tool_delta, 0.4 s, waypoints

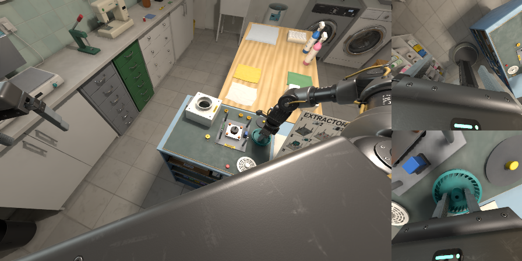R 382 708 403, 0 100 0, 65 1 76, 38. L -386 289 174, 0 100 0, 94 0 34, 110. Base. Head -20 58. Camera 742, 0 85 53, 100 0 0

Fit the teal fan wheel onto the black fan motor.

R500501502500500501462 L500500500 B500500500 E501500
